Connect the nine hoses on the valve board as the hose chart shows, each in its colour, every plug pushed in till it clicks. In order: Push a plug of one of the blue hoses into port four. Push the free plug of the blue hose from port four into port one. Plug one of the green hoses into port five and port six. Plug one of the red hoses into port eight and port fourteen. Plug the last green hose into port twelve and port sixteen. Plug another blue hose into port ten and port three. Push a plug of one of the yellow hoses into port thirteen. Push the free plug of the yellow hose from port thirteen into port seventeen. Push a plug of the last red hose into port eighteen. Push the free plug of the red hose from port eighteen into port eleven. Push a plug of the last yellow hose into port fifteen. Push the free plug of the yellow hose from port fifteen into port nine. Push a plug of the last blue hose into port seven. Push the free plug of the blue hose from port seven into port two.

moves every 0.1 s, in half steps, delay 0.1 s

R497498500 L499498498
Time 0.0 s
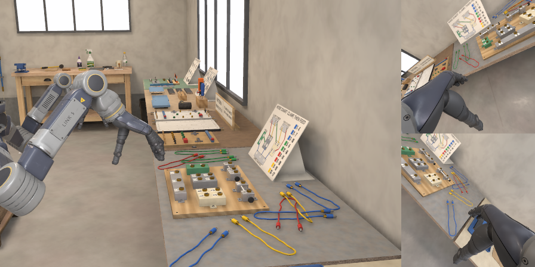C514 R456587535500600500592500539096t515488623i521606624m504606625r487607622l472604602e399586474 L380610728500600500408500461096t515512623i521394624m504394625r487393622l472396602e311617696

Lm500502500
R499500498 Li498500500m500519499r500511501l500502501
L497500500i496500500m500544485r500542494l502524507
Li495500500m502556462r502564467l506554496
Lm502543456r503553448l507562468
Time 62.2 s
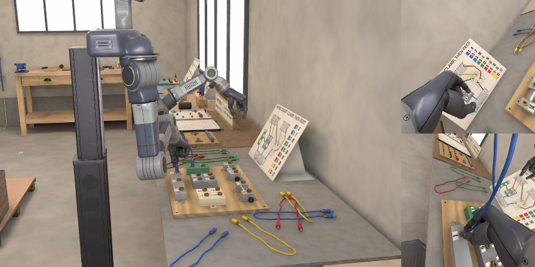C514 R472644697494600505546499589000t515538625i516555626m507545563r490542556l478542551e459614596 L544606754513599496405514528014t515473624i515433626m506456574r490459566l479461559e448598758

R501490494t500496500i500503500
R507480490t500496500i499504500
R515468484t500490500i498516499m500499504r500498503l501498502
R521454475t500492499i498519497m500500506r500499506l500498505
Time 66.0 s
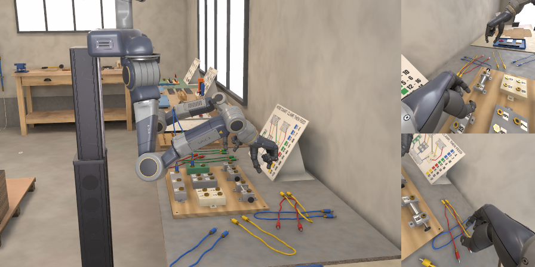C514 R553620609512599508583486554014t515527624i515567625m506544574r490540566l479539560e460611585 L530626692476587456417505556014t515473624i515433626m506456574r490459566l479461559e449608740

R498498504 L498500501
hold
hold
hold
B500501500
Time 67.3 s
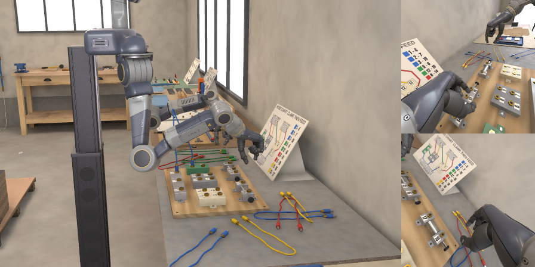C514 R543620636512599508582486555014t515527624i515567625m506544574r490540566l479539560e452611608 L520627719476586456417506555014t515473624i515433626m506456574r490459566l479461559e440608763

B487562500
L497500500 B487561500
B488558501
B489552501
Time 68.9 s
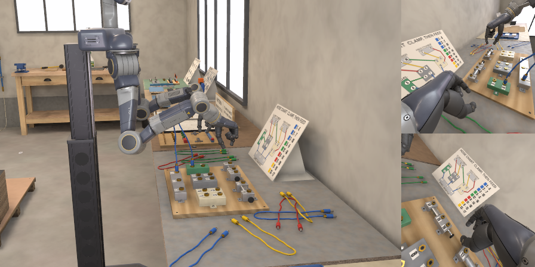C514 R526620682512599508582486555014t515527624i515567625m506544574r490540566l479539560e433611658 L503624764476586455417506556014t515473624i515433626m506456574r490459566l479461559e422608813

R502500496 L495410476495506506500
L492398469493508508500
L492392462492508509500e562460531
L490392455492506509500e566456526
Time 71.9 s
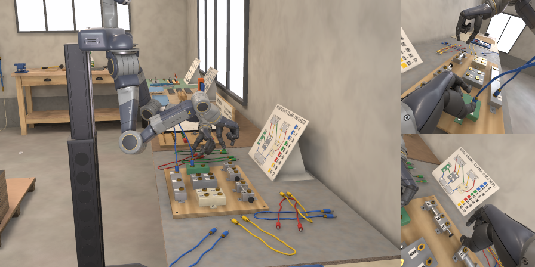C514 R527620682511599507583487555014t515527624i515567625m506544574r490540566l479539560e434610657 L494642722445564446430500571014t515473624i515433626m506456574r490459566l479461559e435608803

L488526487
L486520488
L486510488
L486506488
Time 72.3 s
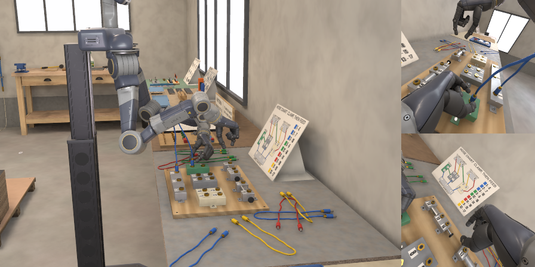C514 R527620682511599507583487555014t515527624i515567625m506544574r490540566l479539560e434610657 L492647719445564446430500571014t515473624i515433626m506456574r490459566l479461559e434608801

L488504491
L492500496
hold
hold
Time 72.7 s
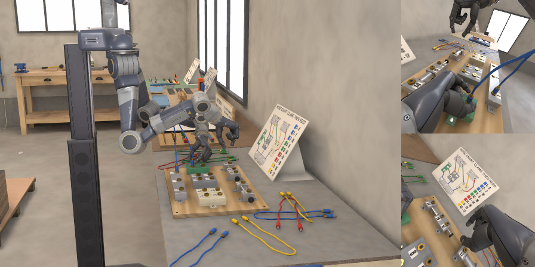C514 R527620682511599507583487555014t515527624i515567625m506544574r490540566l479539560e434610657 L490648717445564446430500571014t515473624i515433626m506456574r490459566l479461559e433609801

Lt500497500i500505500
Lt499496500i500506500
Li500506500
Lt500496500i501506500
Lt500496500i501506500
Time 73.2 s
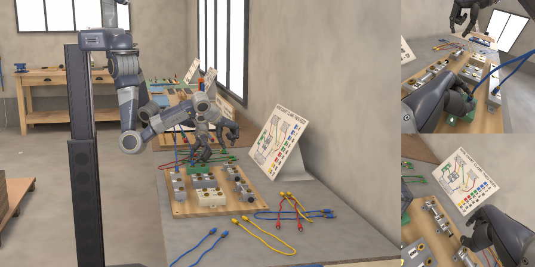C514 R527620682511599507583487555014t515527624i515567625m506544574r490540566l479539560e434610657 L490648717445564446430500571008t515470624i515438626m506456574r490459566l479461559e433609801

Lt500496500i500503499
Lt500496500i500501499
L496500501t501494498i502510497
Lt502481493i504523491m500500497r500500498l500499498
Lt504470486i507534483r500500497l501500497
Lt504468485i507535481m500500497l501499497
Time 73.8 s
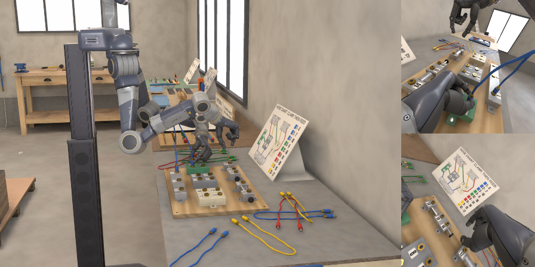C514 R527620682511599507583487555014t515527624i515567625m506544574r490540566l479539560e434610657 L490648717445564446430500571002t515466624i516441626m506456574r490459565l478461559e433609801

Lm500500497r500500497l501499498
Lm500500497r500500497l501500498
Lm500500497l500500498
Lm500500497r500500497l500500498
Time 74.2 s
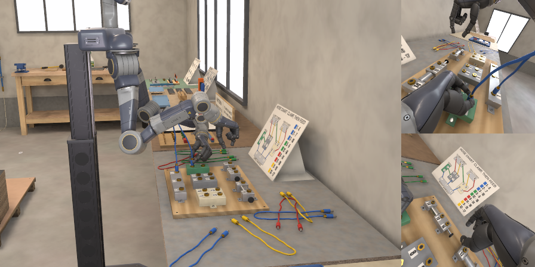C514 R527620682511599507583487555014t515527624i515567625m506544574r490540566l479539560e434610657 L490648717445564446430500571001t515465624i516442626m506456569r490460561l479460555e433609800

L497496502
L497494502m500500497r500499497l500499498
L498492501
L498490501m500500497l500499498
L497488502m500500497r499499498
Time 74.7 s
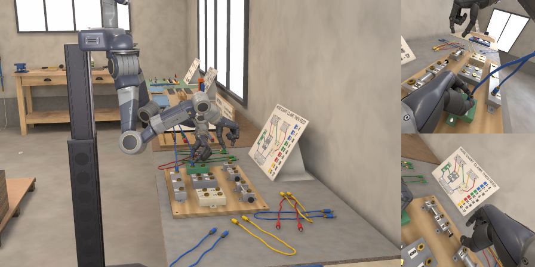C514 R527620682511599507583487555014t515527624i515567625m506544574r490540566l479539560e434610657 L490648717445564447430500571001t514465624i516442626m506456565r490459558l479459552e433609801

hold
hold
hold
L500490503t507468484m500499500r500499499
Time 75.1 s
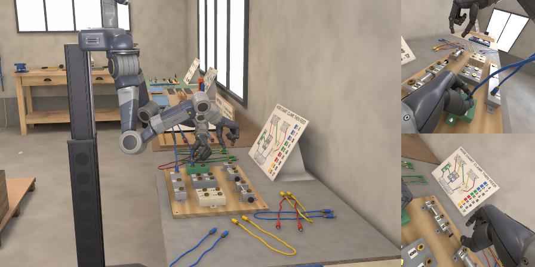C514 R527620682511599507583487555014t515527624i515567625m506544574r490540566l479539560e434610657 L490647717445564447430500571001t513465624i516442626m506456563r490458556l478459551e433609801

hold
hold
L498492501t506476490i505527487
L498494501t502492498i501510497
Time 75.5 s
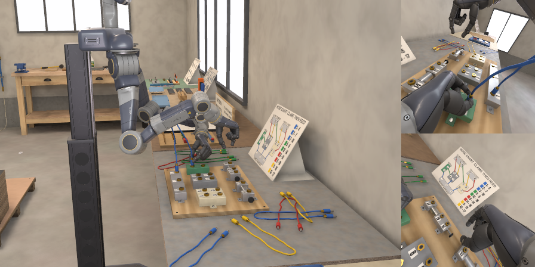C514 R527620682511599507583487555014t515527624i515567625m506544574r490540566l479539560e434610657 L490647717445564447430500571001t512465623i516442626m506455563r490457556l478459551e433609801

L500492503t500501500i500499500
L501488504t501502500i500498500
L507480510t501503500i499497500
L513472518t501503500i499496500
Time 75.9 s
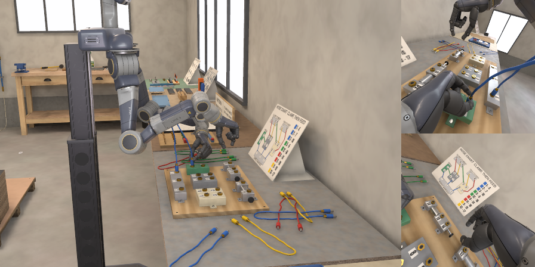C514 R527619682511599507583487555014t515527624i515567625m506544574r490540566l479539560e434610657 L490645717445564446430500571005t511467624i516440626m506455563r490457556l478459551e433609801

L514458529t501506500i499493499m500500503r500502504l500500503
R501498504499500498500 L511448539t502505500m500502506r500501503l500501503
R505496516496494495500 L505454541i500496500m500503506r500502507l501502506
R509492533492488493500 L502464543t502501500m500501506e501494522
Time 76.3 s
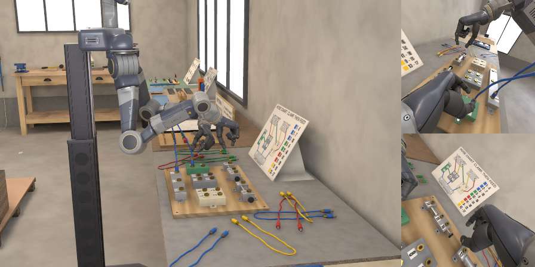C514 R527620682512599507583486555014t515527624i515567625m506544574r490540566l479539560e434610657 L494636723445564446430500571012t513472624i515435625m507455566r490459559l478459553e434608803

R520484557485476489500 L504466566m500499504r500500503l500500503e498492528
R531476579479466485500 L510464592t501500501m500499504r500500502l500500502
R537470594479462481500 L519468607r500500502l500500502
R539466600479460478500 L527476614502502499500
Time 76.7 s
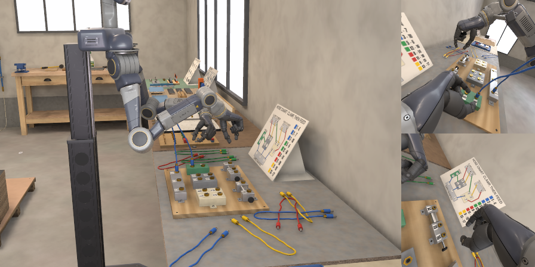C514 R533616696520598498568487572014t515527624i515567625m506544574r490540566l479539560e442607653 L496628740446564446430500571014t515473624i515433626m507456572r490460564l478460558e433607809

R539466600482462479500 L532486615507506492500m500500501r500500502
R539468600485464476500 L535492608514508482500
R539476600488462474500 L539500598525514469500e530462545
R539486600491462474500 L542508588534518458500e526462543
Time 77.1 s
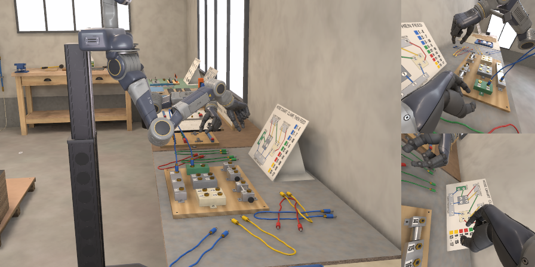C514 R544609718538592493542490590014t515527624i515567625m506544574r490540566l479539560e461599652 L504626765450573454433501574014t515473625i515433626m507456574r490460566l478461559e437601817

R538502596490462473500 L546518576535520450500
R537520592493460470500 L547528560535522447500
R533546582496460471500e526488528 L548538545534520445500
R529568570497462472500e516496525 L545544531532520442500
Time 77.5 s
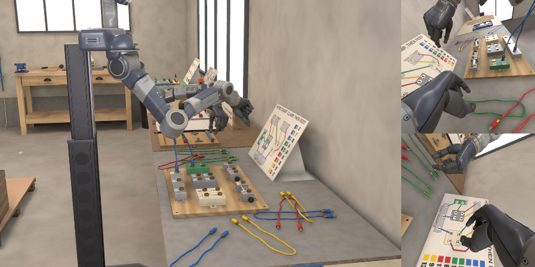C514 R553611740557582501511491599014t515527624i515567625m506544574r490540566l479539560e473593658 L516632782478596482446504584014t515473625i515433626m507456574r490460566l478461559e441596824

R523586552499468476500e505506526 L543550518528520440500
R516600535502474479500 L540552508527520438500
R510606520502484486500 L536554501524518438500
R504602509500492493500 L529552496521518437500
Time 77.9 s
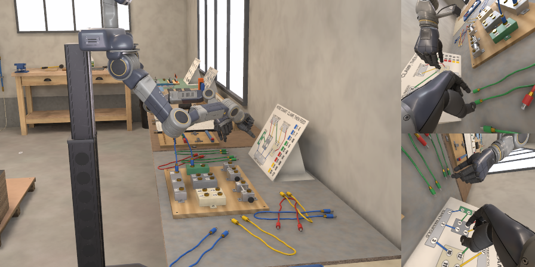C514 R559630752568572515486492599014t515527624i515567625m506544574r490540566l479539560e475593664 L528643787523597503462506592014t515473625i515433626m507456574r490460566l478461559e435600821

R501576502 L519548496517518438500
R497550500 L512540496515518442500e450530462
R497524500 L505528496511512455500e463520470
L500516497508508470500
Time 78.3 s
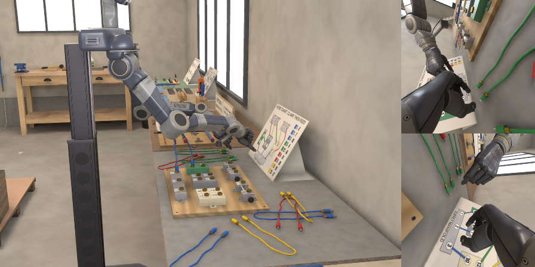C514 R560645753569571516484493598014t515527624i515567625m506544574r490540566l479539560e473596670 L534652786563578508477508597014t515473625i515433626m507456574r490460566l478461559e424608813

L499508498504504485500
L498502501501502494500
L498498501
hold
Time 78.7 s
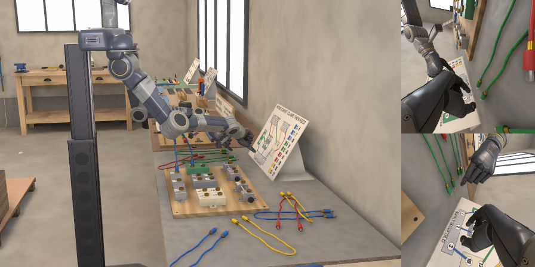C514 R560645753569571516484493598014t515527624i515567625m506544574r490540566l479539560e473596670 L535654786571570508481508598014t515473625i515433626m507456574r490460566l478461559e420610809

hold
hold
R498496497 L498496497
L498496494
R498498497
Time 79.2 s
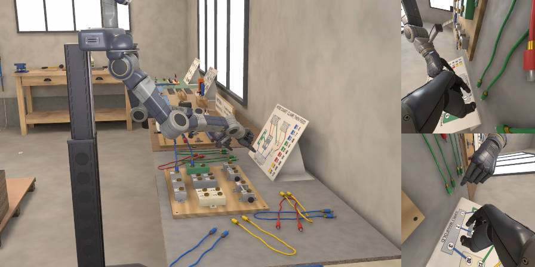C514 R560645753569571516484493598014t515527624i515567625m506544574r490540566l479539560e473596670 L535654786570570508481508598014t515473625i515433626m507456574r490460566l478461559e420610809

hold
hold
hold
L498518501
L498538501500502500500
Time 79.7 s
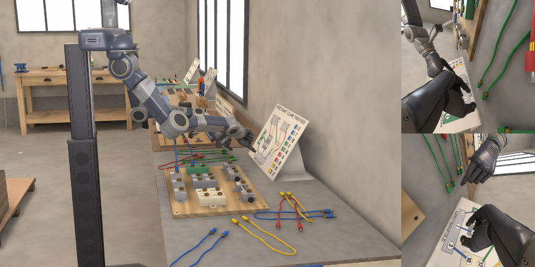C514 R560645753569571516484493598014t515527624i515567625m506544574r490540566l479539560e473596670 L535654786570571508481508598014t515473625i515433626m507456574r490460566l478461559e420610809

L498544501
L498540501t500495500i500506500
L499532498t500494500
L497526500t500494500i500507500
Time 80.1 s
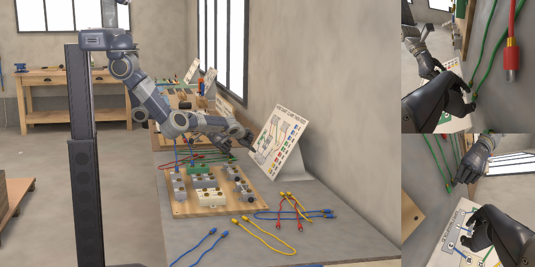C514 R560645753569571516484493598014t515527624i515567625m506544574r490540566l479539560e473596670 L535663786570571507482508598013t515473625i515434626m507456574r490460566l478461559e422610809

Lt501494500i501507500
L496510498t504495500i501507500
Lt503494500i501509499
Lt504497499i501506498
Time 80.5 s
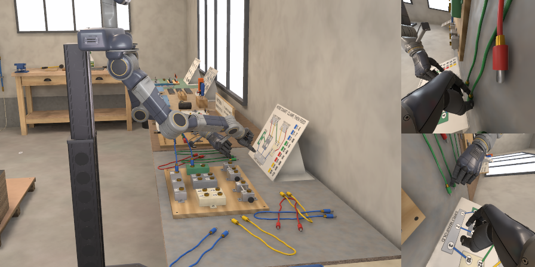C514 R559645753569571516484493598014t515527624i515567625m506544574r490540566l479539560e473596670 L535665786571570507482508598005t511467625i515439627m507456574r490460566l478461559e422610808

Lt504484495i503518493m500500499r500500499l501500499
L497508500t506472488i506530486m500500497r500500497l501500497
L497498500t507465483i508538480
R497498502 L497486502m500500497r500500497
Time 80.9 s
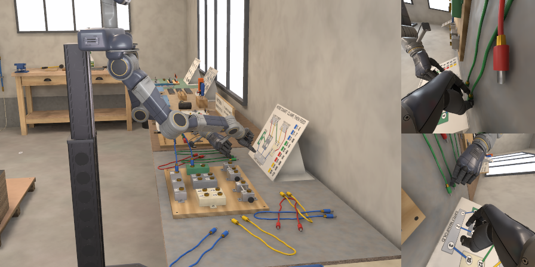C514 R560645753569571516484493598014t515527624i515567625m506544574r490540566l479539560e473596670 L535665786571570507482509598001t512464624i515441626m507456573r490460565l479461558e422610808

R483500515 L493476508m500500497r500500497l500500498
R467504529 L487470517t506473488i506530485m500500497l501500498
R444510549502502499500 L480464537t506481493i504522491m500500497r500500497l501499498e484498512
R428514568 L473462555t506484495i503519493m500500497r500500497l500499498e479498515
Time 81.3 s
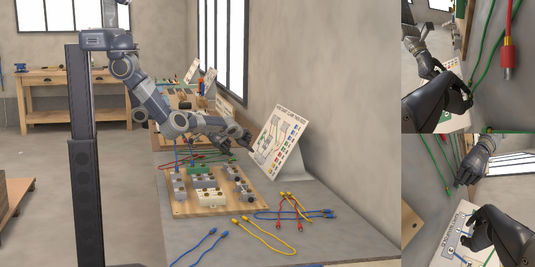C514 R558646755569571516484493598014t515527624i515567625m506544574r490540566l479539560e472597670 L534662787570571507482508598000t511464624i516442626m507456569r490460562l479461556e420610808

R421522575500502500500 L468466568m500500497l500500498
R426528572 L469474570t505479492i504522491m500500497r500499497l500500498
R446526552 L476482555t504475490i505525489m500500497l500499498
R465520530 L483488535t503476491i504523490
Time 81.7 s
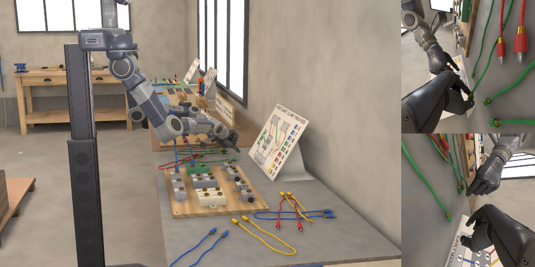C514 R541651772569571515486493599014t515527624i515567625m506544574r490540566l479539560e466603677 L528654802571570507482508598002t513466625i516442626m507456565r490460558l479460553e415610810

R483512510 L492494516t503482494i502518493m500499498r500499499l500499499
R493504500 Ll500499499
Lr499499499
Lr499498499
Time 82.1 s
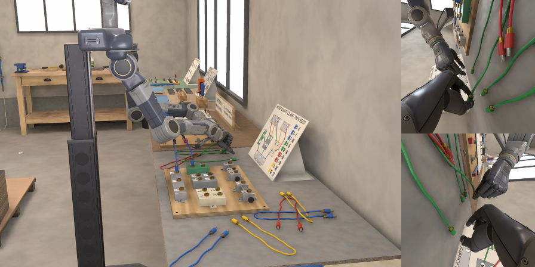C514 R537654776569571515486493599014t515527624i515567625m506544574r490540566l479539560e463604680 L526652807571571507482508598002t512466624i516442626m507455563r490459556l478459551e414610811

hold
hold
hold
R503518498
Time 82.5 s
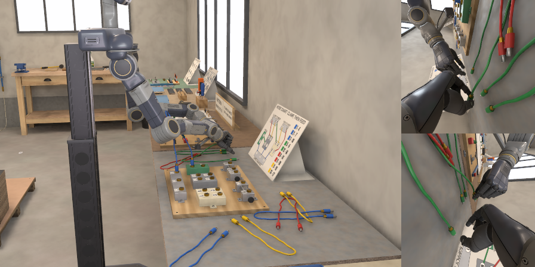C514 R537654776569571515486493599014t515527624i515567625m506544574r490540566l479539560e463604680 L526652807570571507482508598002t513466624i516442626m507455563r490457556l478458551e414610811

R505536496
R503542498
R500538497t500503500i500496500
R497532500502498499500t500504500i500495500
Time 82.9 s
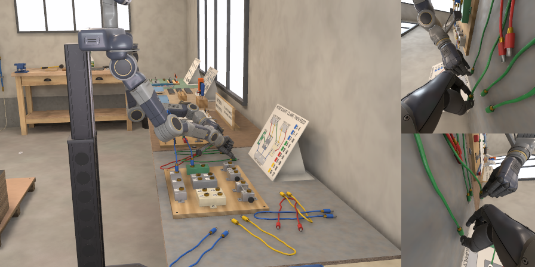C514 R538660776569571515486492599014t515527624i515567625m506544574r490540566l479539560e466602681 L526652807570571507482508598002t513466624i516442626m507455563r490457556l478458551e414610811

R498526497t500504500i500495500
R501514494t502504500i501494500
R498510494t504503501i501494500
R496510495498502504500t504503501i501493500 L502500499
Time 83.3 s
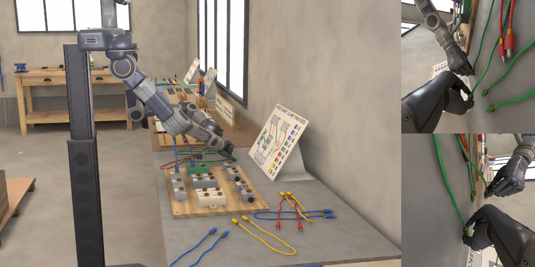C514 R538665776570569517485491598007t511532624i515563626m506544574r490540566l479539560e474596681 L526652807571570507482508598002t513466624i516442626m507455563r490457556l478458551e414610811

Rt504504500i501491499
R495512496497500502500t503505500i501491499
R492510499t504502500i501494499
R488498504500498503500t504514496i503483494m500500498r500500499l500500499e469524505
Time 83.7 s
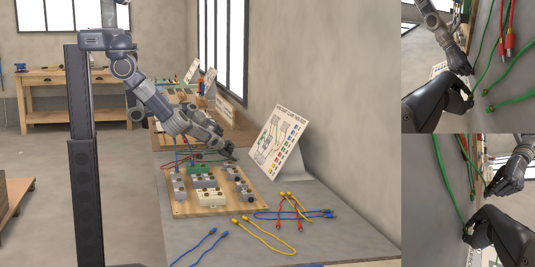C514 R539664776570569517485491599004t512533625i515560627m506544575r490540566l479539560e473597681 L526652807571571507482508598002t513466624i516442626m507455563r490457556l478458551e415610811

R492488499498500504500t506527489i506471486m501500497r500500497l500500497e452536508 L500498500
R502478496t507536482i508465480e464524509 L506490505
R512470499t505529487i505473486m500500497r500500497l501500497 L518480514
R520456507t504521492i504481492m500500497r500500497l501501497 L537470523
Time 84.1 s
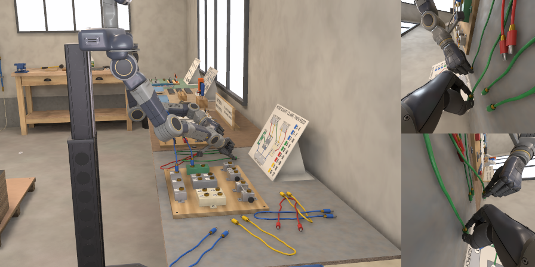C514 R539662776569571516486492599001t512534624i516557626m507544572r490540563l479539557e466603683 L528651808570571507482508598002t513466624i516442626m507455563r490457556l478458551e415610812

R529442513t504517494i503484493m500500497 L551462532
R535434517i501483493m500500497r500500497l500500498 L559454536
R536430516t506515495i498483493m500500497r500500497l500500498 L559448536
R534428512 L552440527e552458541
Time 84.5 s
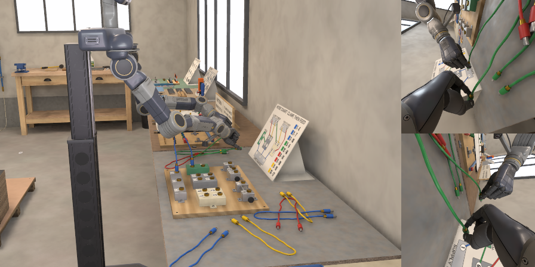C514 R546649780569571516486492599001t511535624i518558626m506544568r490540560l479540554e470600685 L539643816570571507482508598002t513466624i516442626m507455563r490457556l478458551e425603821

R529426509t507516495m500500497r500501498l500501498 L540430518
R525422504 L533420511t502482494
R523422498 L528414504
R522422496t503517494m500501498r499501499l500501499 L526414501
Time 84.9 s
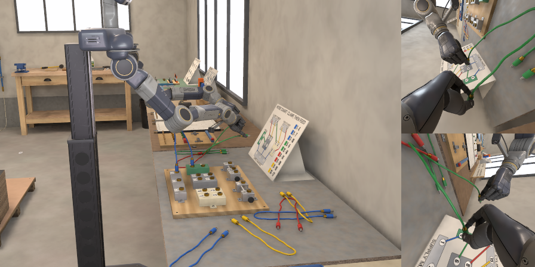C514 R553633782569571516486492599002t514534624i516558626m506544565r491540558l479541552e476594686 L549627820570571507482508598002t512466624i516442626m507455563r490457556l478458551e435595829

R522422496 L526414501
R522420496 L526416501e532456524
R522422496m500500499r500501499 L521424502
R522426496 L516442501
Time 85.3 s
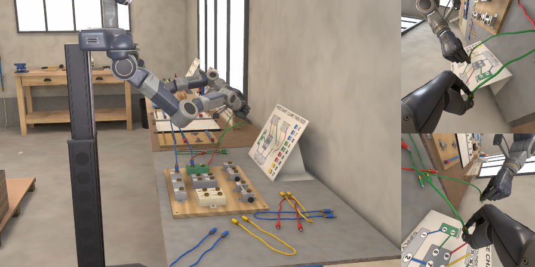C514 R558616781569571516486492599003t514534624i516558626m506545563r490541557l478541551e481589686 L555609820570571507482508598002t512466624i516442626m507455563r490457556l478458551e441587833

R519432496 L509460498
R513446498 L503480498
R508464497 L499492498
R502484496
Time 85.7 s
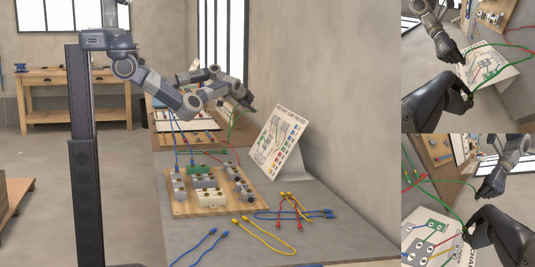C514 R563603781569571516486492599002t514534624i516558626m506545563r490542556l478541551e486582687 L557602821570571507482508598002t512466624i516442626m507455563r490457556l478458551e445582835

hold
R498498497
hold
hold
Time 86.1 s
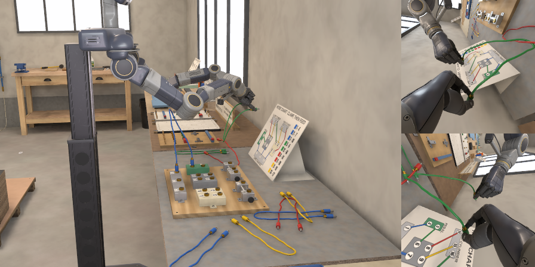C514 R563602781569571515486492599002t514534624i516558626m506545563r490542556l478541551e487581688 L557602821570571507482508598002t512466624i516442626m507455563r490457556l478458551e445582835

Rt502517494r500501499
hold
hold
R496500495
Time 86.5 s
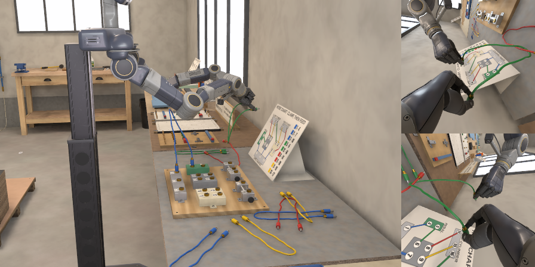C514 R563602781569571515486492599002t513534624i516558626m506545563r490543556l478541551e487581688 L557602821571571507482508598002t512466624i516442626m507455563r490457556l478458551e445582835

hold
R498498497
L498498497
hold
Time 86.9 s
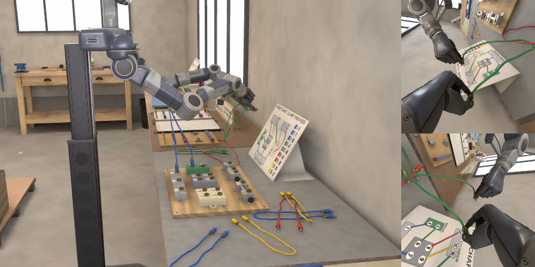C514 R563602781569571515486492599002t513534624i516558626m506545563r490543556l478541551e487581687 L557602821570571507482508598002t512466624i516442626m507455563r490457556l478458551e445582835

hold
hold
hold
hold
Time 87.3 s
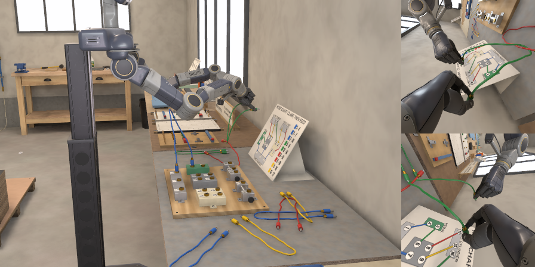C514 R563602781569571515486492599002t513534624i516558626m506545563r490543556l478541551e487581688 L557602821570571507482508598002t512466624i516442626m507455563r490457556l478458551e445582835

hold
Rt501517494
hold
hold
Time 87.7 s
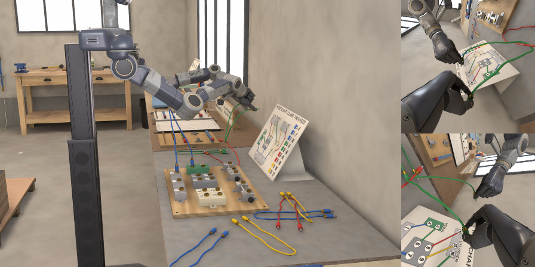C514 R563602781569571515486492599002t513535624i516558626m506545563r490543556l478541551e487581688 L557602821570571507482508598002t512466624i516442626m507455563r490457556l478458551e445582835

hold
hold
hold
hold
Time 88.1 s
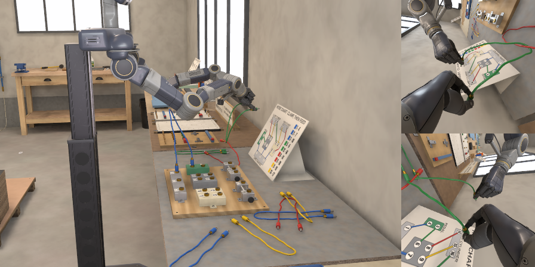C514 R563602781569571515486492599002t512535624i516558626m506545563r490543556l478541551e487581688 L557602821570571507482508598002t512466624i516442626m507455563r490457556l478458551e445582835

hold
hold
hold
hold
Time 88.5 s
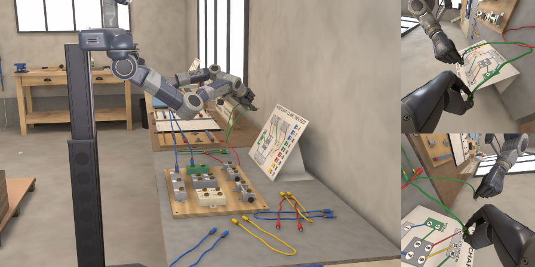C514 R563602781569571515486492599002t512535624i516558626m506545563r490543556l478541551e487581688 L557602821570571507482508598002t512466624i516442626m507455563r490457556l478458551e445582835

Rt504516495
hold
hold
hold
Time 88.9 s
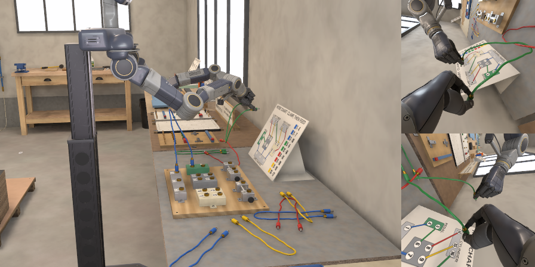C514 R563602781569571515486492599002t512534624i516558626m506545563r490543556l478541551e487581688 L557602821570571507482508598002t512466624i516442626m507455563r490457556l478458551e445582835

R493490498500502497500 L498490497500504497500
R488480497501506492500 L499480496502506493500
R479464495502510486500e496506488 L501464492502510486500
R474452495501514482500 L503450490501514482500
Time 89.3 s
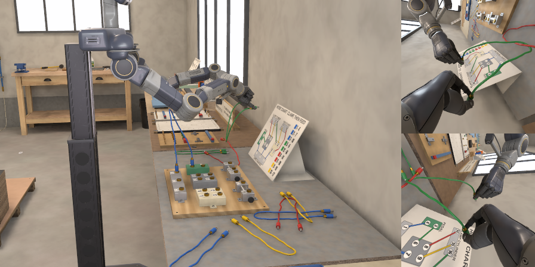C514 R562600781571569514488492599002t512534624i516558626m506545563r490543556l478541551e486582687 L557600821572569506484508598002t512466624i516442626m507455563r490457556l478458551e445582835

R469444495501518477500t504520493i503479492 L503442490502518479500
R470440497499518476500t504517494i503483493 L505440489502520476500
R470436497499518478500t504520493i504479492 L506438491501518477500
R471436494499518478500t505524491i505476490 L507438490499516478500e518478504
